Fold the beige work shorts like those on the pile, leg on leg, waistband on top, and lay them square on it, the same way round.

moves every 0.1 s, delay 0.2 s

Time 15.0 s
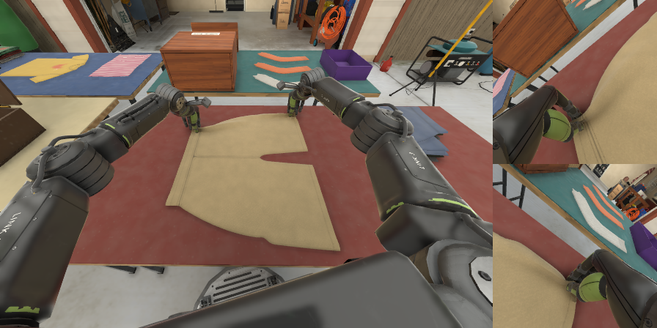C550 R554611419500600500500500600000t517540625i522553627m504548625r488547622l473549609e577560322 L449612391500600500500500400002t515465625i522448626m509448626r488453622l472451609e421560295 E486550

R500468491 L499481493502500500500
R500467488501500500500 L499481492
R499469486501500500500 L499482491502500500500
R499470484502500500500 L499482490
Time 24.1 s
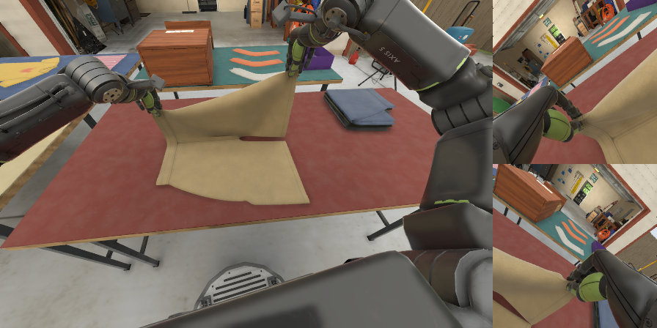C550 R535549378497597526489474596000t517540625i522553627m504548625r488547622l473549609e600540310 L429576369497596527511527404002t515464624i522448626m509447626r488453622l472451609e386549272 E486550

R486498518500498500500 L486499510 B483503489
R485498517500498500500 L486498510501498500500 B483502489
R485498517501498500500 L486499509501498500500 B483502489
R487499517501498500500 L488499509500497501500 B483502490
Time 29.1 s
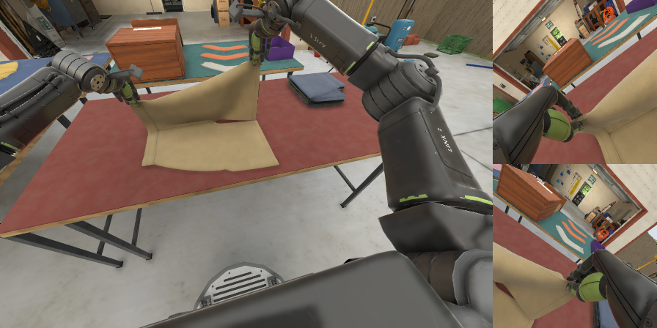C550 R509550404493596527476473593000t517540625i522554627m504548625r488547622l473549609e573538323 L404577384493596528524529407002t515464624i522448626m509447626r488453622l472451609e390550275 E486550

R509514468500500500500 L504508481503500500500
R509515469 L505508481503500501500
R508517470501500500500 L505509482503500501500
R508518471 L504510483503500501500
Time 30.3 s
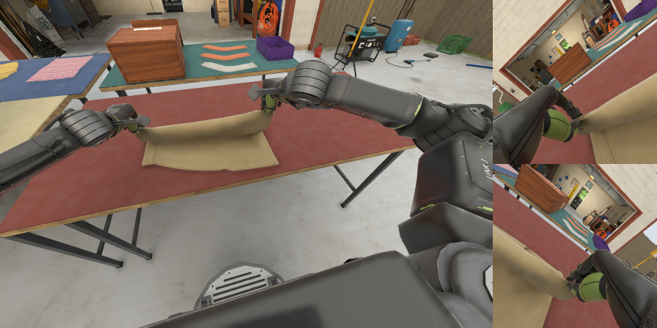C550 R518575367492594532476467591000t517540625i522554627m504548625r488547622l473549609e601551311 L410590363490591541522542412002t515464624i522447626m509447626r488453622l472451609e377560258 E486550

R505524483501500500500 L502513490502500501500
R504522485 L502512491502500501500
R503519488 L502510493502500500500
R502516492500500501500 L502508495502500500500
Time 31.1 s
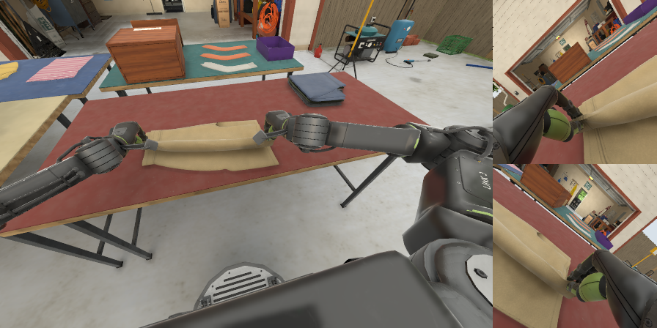C550 R521593356491594533477466591000t517540625i522554627m504548625r488547622l473549609e607559306 L412600357488588546522547415002t515464624i522447626m509447626r488453622l472451609e375566252 E486550

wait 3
R502499500 L501499500
hold
L500499500
hold
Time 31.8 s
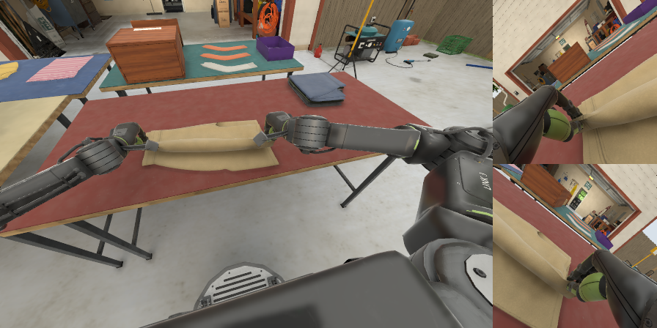C550 R521593357491594533477466591000t517540625i522554627m504548625r488547622l473549609e607559306 L412600357488588546522547414002t515464624i522447626m509447626r488453622l472451609e375566252 E486550

hold
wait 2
R499492503 L499495501499500500500
R498485508499500499500 L499490504497500499500
R496476514 L498485508497500499500
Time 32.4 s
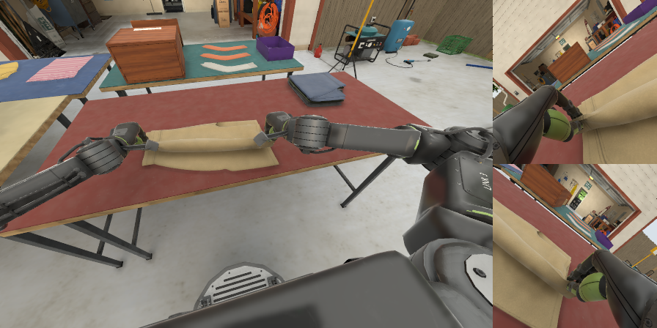C550 R521593357491594533477466591000t517540625i522554627m504548625r488547622l473549609e607559305 L412600357488588545522547414002t515464624i522447626m509447626r488453622l472451609e375566252 E486550

R495469520499500499500 L498481510497500499500
R494465526499500500500 L496479513497500499500
R492464531499500500500 L496478516497500499500e506486515
R491464534499500500500 L495479519497500500500e507485516
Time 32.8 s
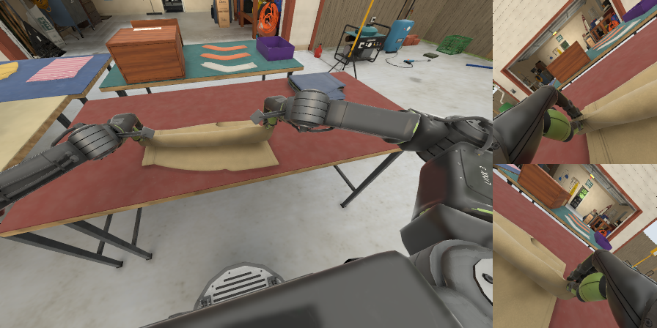C550 R519582364492595531477468592000t517540625i522554627m504548625r488547622l473549609e604556309 L411594361490590541522543412002t515464624i522447626m509447626r488453622l472451609e376563255 E486550

R490465537499500500500 L495480520497500500500
R490468539499500500500 L495481521497500499500
R489469541 L494481523497500499500
R489470542500500500500 L494483524497500499500
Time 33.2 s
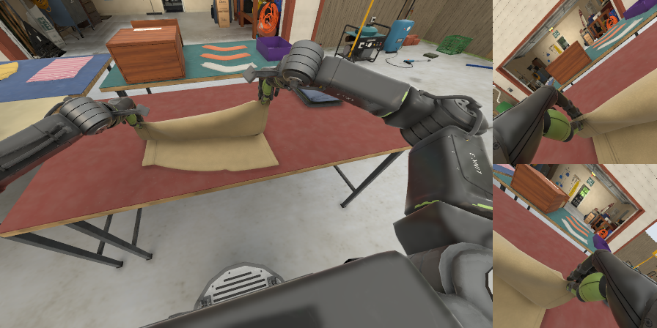C550 R515568380492595529477470593000t517540625i522554627m504548625r488547622l473549609e595550315 L409587369490593537523538410002t515464624i522447626m509447626r488453622l472451609e379558261 E486550

R489473543500500499500 L494484524497500499500
R490477542500500499500 L494487523497500499500
R491481539 L494489522497500499500
R492485533500500500500 L495491519498500500500
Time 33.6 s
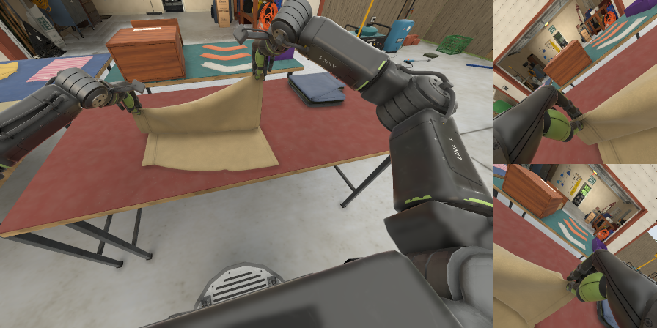C550 R511557398493596527476472593000t517540625i522554627m504548625r488547622l473549609e582543321 L406580380492595532523533408002t515464624i522447626m509447626r488453622l472451609e385554270 E486550

R493489528499500500500 L496493516498500500500
R495493521 L497495512497500500500
R497496513500501500500 L498496508497500499500
R500497506
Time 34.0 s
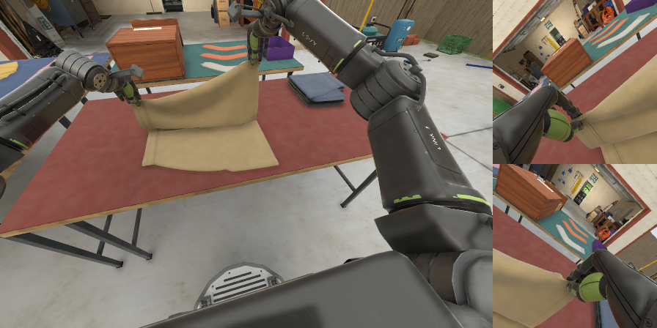C550 R508552411493597525476474593000t517540625i522554627m504548625r488547622l473549609e567538324 L404578387493596528523529407002t515464624i522447626m509447626r488453622l472451609e392551277 E486550

hold
hold
hold
hold
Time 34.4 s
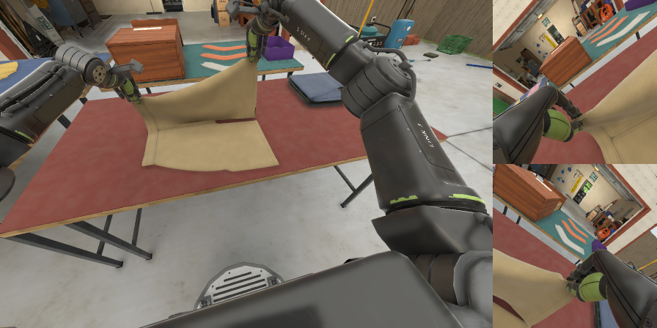C550 R507551414493597525476474594000t517540625i522554627m504548625r488547622l473549609e562537325 L403577389494597525524526406002t515464624i522448626m509447626r488453622l472451609e395550280 E486550

hold
R500499498
L501499498
hold
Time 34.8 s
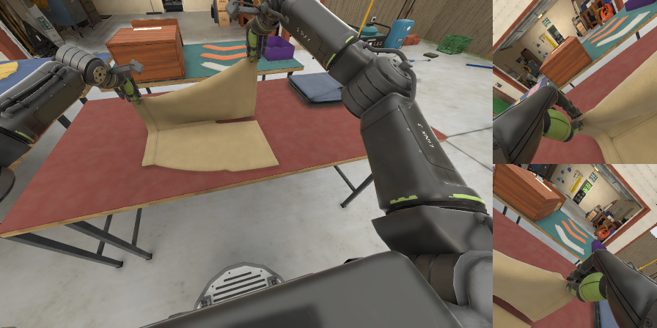C550 R507551415494597525476474594000t517540625i522554627m504548625r488547622l473549609e562537325 L403577389494597525524526406002t515464624i522448626m509447626r488453622l472451609e394550280 E486550

hold
hold
hold
hold
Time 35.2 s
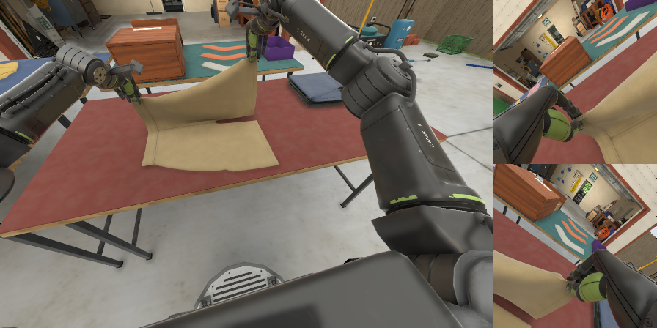C550 R507551414494597525476474594000t517540625i522554627m504548625r488547622l473549609e562537325 L403577389494597525524526406002t515464624i522448626m509447626r488453622l472451609e394550280 E486550

R501500495 L500499497501500500500
R502501490501500500500 L501500494502500501500
R504504485 L502501490502500501500e492501493
R505506480501500500500 L503502488502500501500e490501490
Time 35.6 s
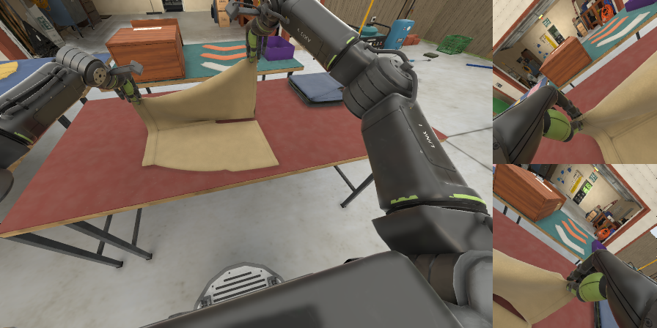C550 R507552413493597525476474594000t517540625i522554627m504548625r488547622l473549609e563537324 L403578389494596526524527407002t515464624i522448626m509447626r488453622l472451609e394550279 E486550

R507508477501500501500 L503502486502500501500
R507509475501500501500 L504503485502500500500
R507511474501500500500 L504504485502500500500
R507513474 L504504486502500501500
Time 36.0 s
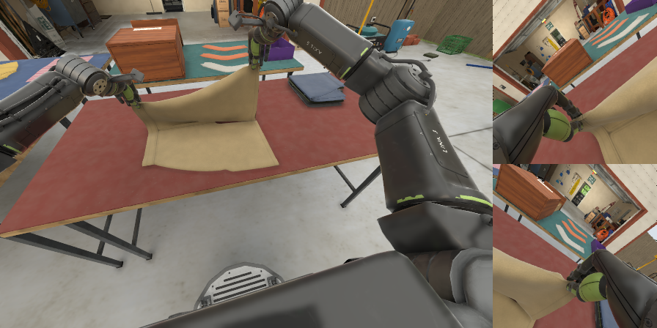C550 R509555405493596527477472593000t517540625i522554627m504548625r488547622l473549609e572540323 L404579384492595529523530408002t515464624i522447626m509447626r488453622l472451609e389551275 E486550

R507515473501499500500 L504506485502500501500
R507515472 L504508484502500500500
R507516473501500501500 L504508484502500500500
R507517474 L503508485502500501500
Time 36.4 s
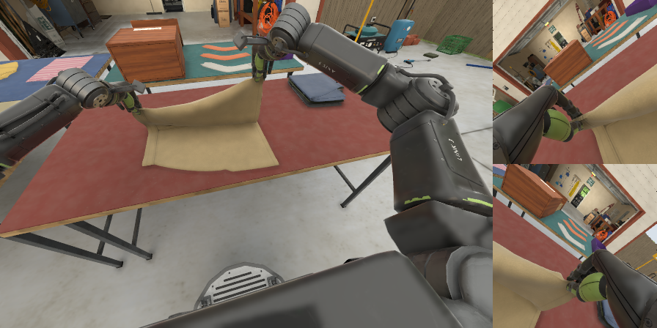C550 R511561394493595529476470592000t517540625i522554627m504548625r488547622l473549609e583544321 L406582378491594533523534409002t515464624i522447626m509447626r488453622l472451609e385554270 E486550

R507519475 L503509486502500501500
R506518477500500500500 L504510486502500500500
R505515481501500500500 L503509488502500500500
R504511486 L502507491502500501500
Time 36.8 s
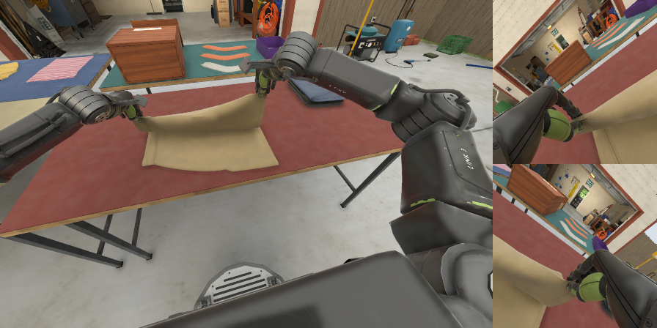C550 R514569384492595530477469592000t517540625i522554627m504548625r488547622l473549609e591548317 L407586372491593536523537410002t515464624i522447626m509447626r488453622l472451609e381557265 E486550

R502506492 L501503495
hold
L500499499
hold
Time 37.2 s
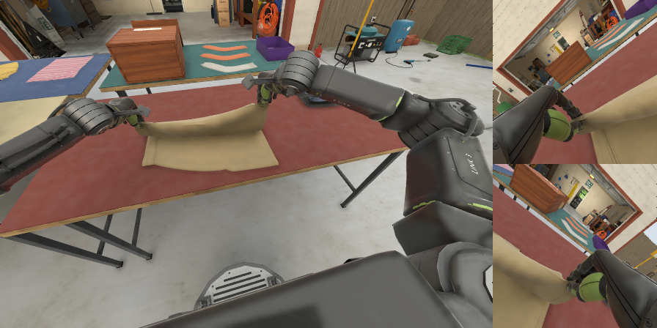C550 R515573379492595531477468592000t517540625i522554627m504548625r488547622l473549609e595551315 L408588369490592538523539411002t515464624i522447626m509447626r488453622l472451609e380559262 E486550

hold
hold
hold
R500498499
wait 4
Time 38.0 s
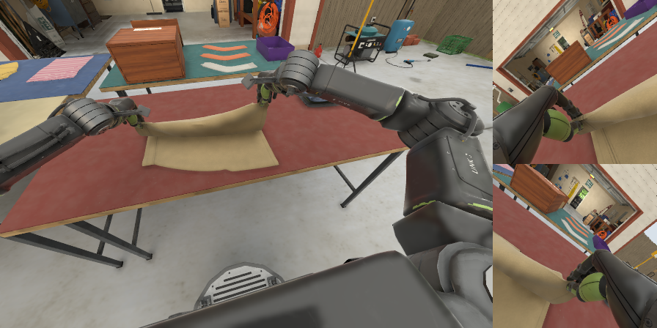C550 R515573379492595531477468592000t517540625i522554627m504548625r488547622l473549609e595551315 L408589369490592538523539411002t515464624i522447626m509447626r488453622l472451609e380559262 E486550

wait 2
R502504494501500500500 L501501497501500500500
R503510489 L501505494502500500500e497501495
R504516485501500501500 L502509491503500500500
R504520483501500501500 L502511490503500501500
R505523483 L503513490502500501500
